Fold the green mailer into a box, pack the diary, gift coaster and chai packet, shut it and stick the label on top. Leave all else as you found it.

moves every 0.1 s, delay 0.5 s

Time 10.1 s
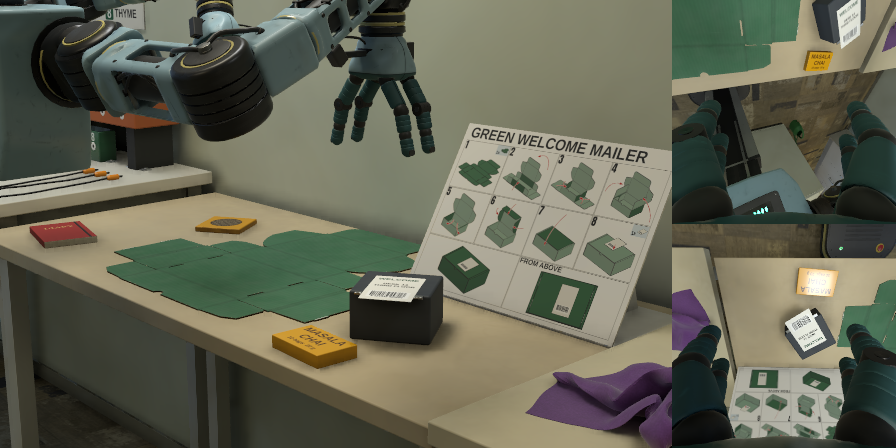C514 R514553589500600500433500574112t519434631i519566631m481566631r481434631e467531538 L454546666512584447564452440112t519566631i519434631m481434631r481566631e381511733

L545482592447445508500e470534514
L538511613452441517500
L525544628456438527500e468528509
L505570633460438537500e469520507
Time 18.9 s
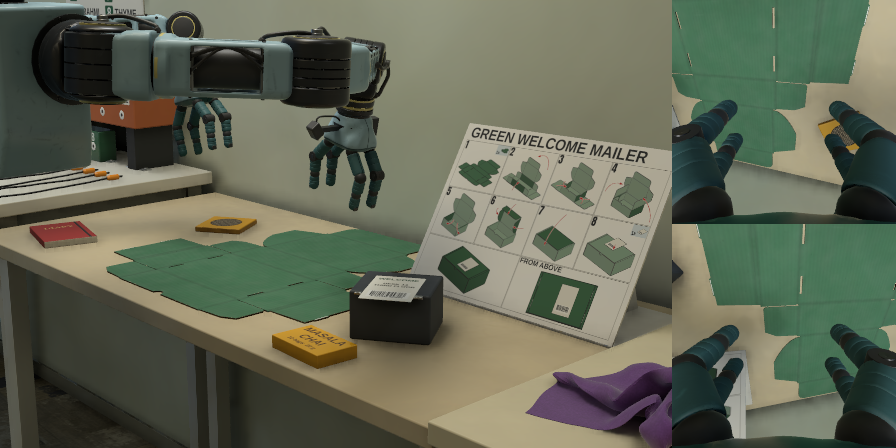C514 R501590676486598515435479573079t519453631i519549631m481549631r481451631e491532593 L436583747515597482435524572080t519547631i519451631m481451631r481549631e351528746

R504532505t500502499i500497497m500497497r500503497 L508541504t500498498i500502497m500502497r500497497
R501517502i500498499m500498499r500502499 L503522501i500502498m500502498r500498498
Rt500505497i500492497m500492497r500508497 L500506500t500496498i500506498m500506498r500494498
Rt500502499i500497499m500497499r500503499 Lt500500499i500501499m500501499r500499499
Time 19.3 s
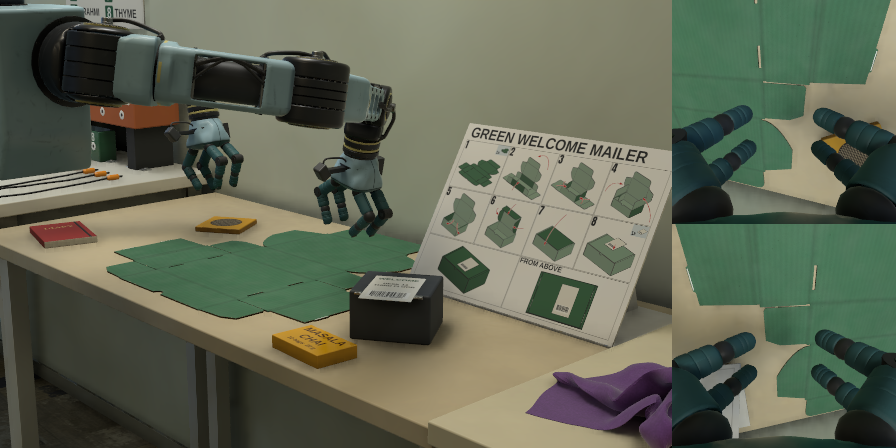C514 R504607679486598515435479573044t519471613i519531616m481531616r481469616e490539599 L441604749514597483435523573045t519529614i519468617m481468617r481532617e358536745

Rt500505497i500492495m500492495r500509495 Lt500496498i500506497m500506497r500493497
Rt500497501i500503500m500503500r500497500 Lt500502500i500498499m500498499r500501499
Lt500501501
R500499500 L500499499i500497501m500497501
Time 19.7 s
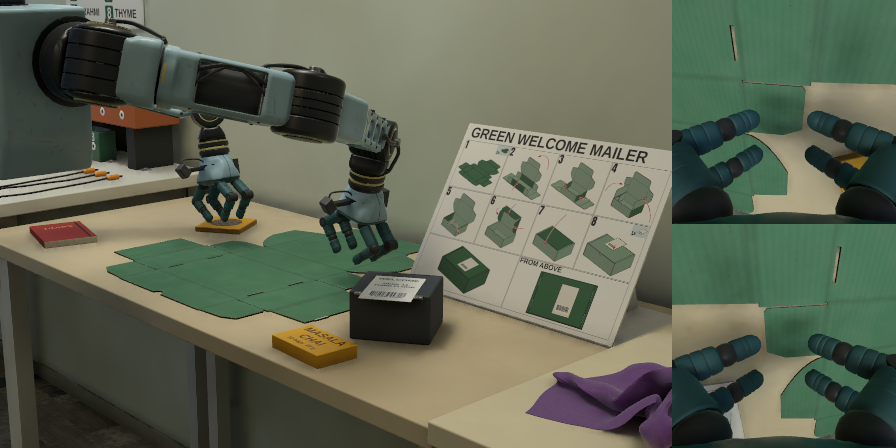C514 R506620682486598515435479573035t519475610i519526611m481526611r481474611e488544604 L444620751514598483435522573035t519525610i519474611m481474611r481526611e365543742

R500499500 L500499499
hold
R499499500
hold
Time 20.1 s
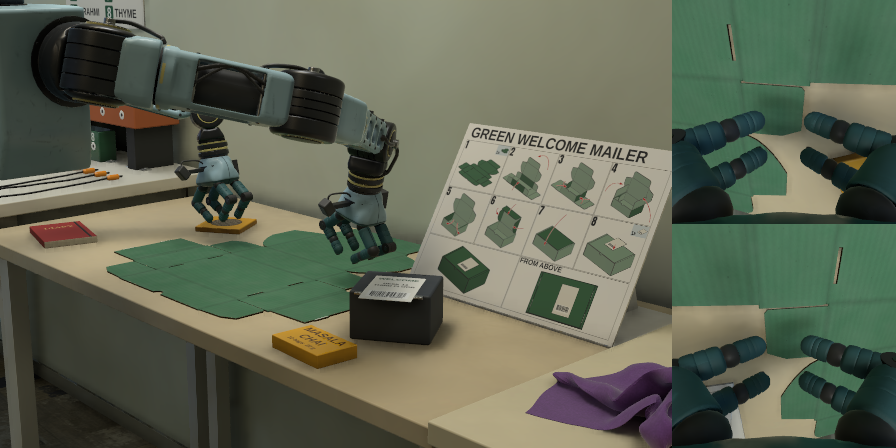C514 R506620682486598516435479573025t519479608i519520608m481520608r481480608e488544603 L444620751514598484435521573029t519523608i519478609m481478609r481522609e365543742

hold
hold
R504505490 L506505492500501501500
R508511483500501500500 L511512487501502501500
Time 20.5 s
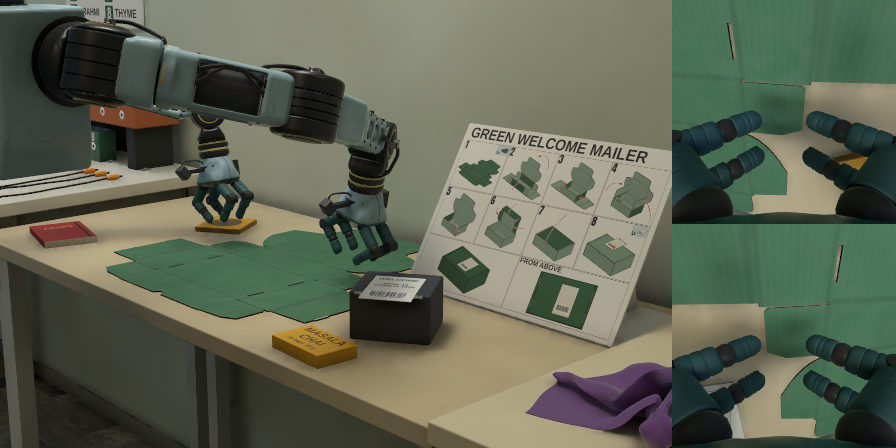C514 R506620682486598516435479573034t519475609i519525609m481525609r481475609e488544604 L444620751514598484435521573034t519525610i519475610m481475610r481525609e365543742

R508521483 L511522487
R504528490 L506527492
R500528496 L501527497
R498523500 L499522499
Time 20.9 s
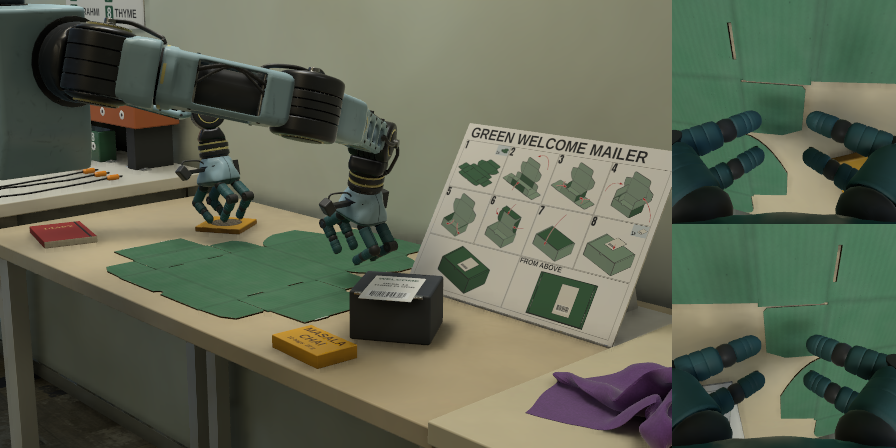C514 R506620682486598516435479573034t519475609i519525609m481525609r481475609e488544604 L444620751514598484435521573034t519525610i519475610m481475610r481525609e365543742

R496513503 L501513497
R493506505 L503506493
R492502507 L506504491r500501502
R493499508t500499501 L506501491499500499500t500502502r500502502e507500498
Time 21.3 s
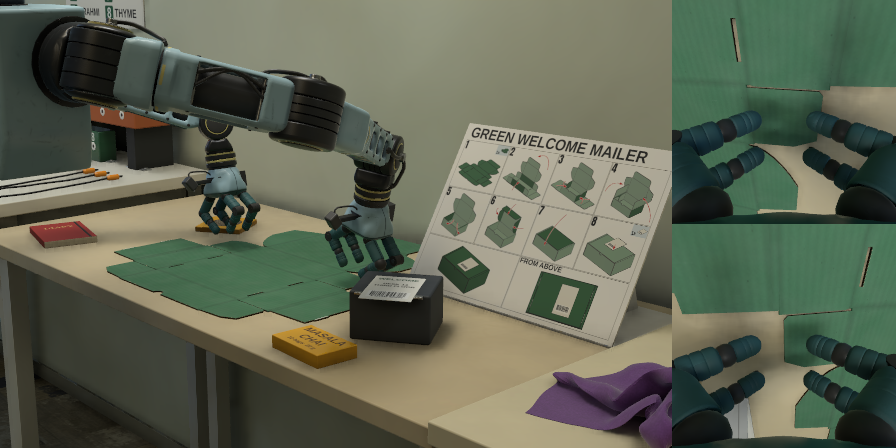C514 R508626677486598516436479574034t519475609i519525609m481525609r481475609e488547602 L448626748513598484436520574034t519525610i519475610m481475610r481525609e370547739

R495495506501500501500 L505497494t500503503e503497500
R497491504 L502493496498500499500r500503503e501494502
R498487501 L501490497e498497501
R498485500501500501500 L500487497499500499500t500502501r500501501e498495502
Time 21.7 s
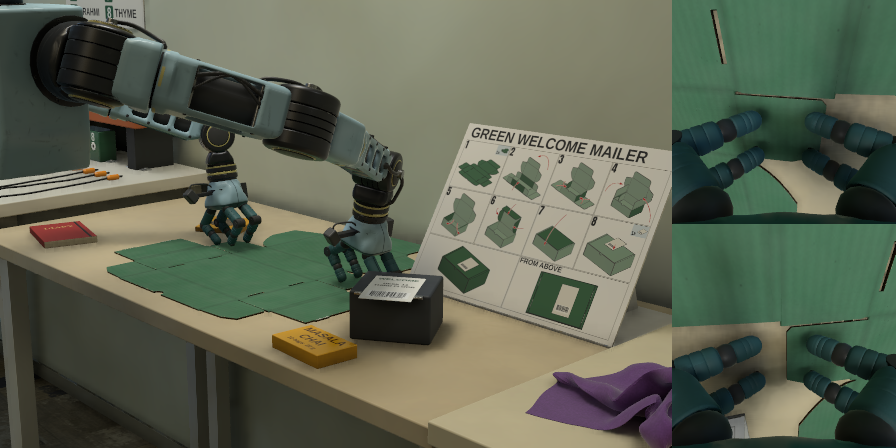C514 R507631678486598516436479574033t519476609i519525609m481525609r481476609e487550604 L448631747513598485436520574032t519523608i519475610m481475610r481524608e372549737

R497485500502500501500 L500485497499500498500t500500499r500499499
R497485501 L500485497t500499499
R495482504502500501500 L503482495498500498500
R493479508502500502500 L506479492498500498500
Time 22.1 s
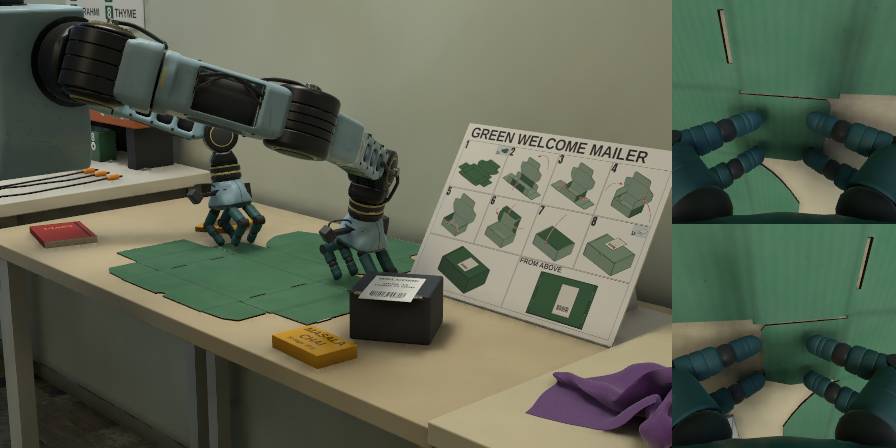C514 R506631680486598516436479574034t519475609i519525609m481525609r481475609e487550605 L450630745513598484436521574034t519525610i519475610m481475610r481525610e373548737

R490477510502500502500 L508476489497500498500
R487477512503500503500 L510476486497500498500
R486479514505500504500 L512479484495500496500
R485481516508500507500e500497501 L513481483492500493500
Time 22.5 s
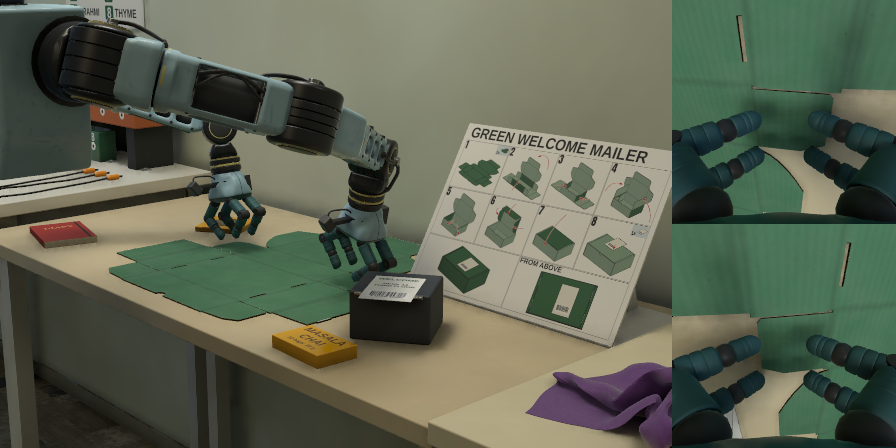C514 R505626681485597518436477573034t519475610i519525609m481525609r481475609e488548603 L450626744515597483437522574035t519526610i519475610m481475610r481525610e371546738

R484484517510500509500 L514484482489500491500
R483486518512500511500 L514487481487500489500
R482491518513500512500 L516491480486500488500
R482495519514500512500 L516495480486500487500
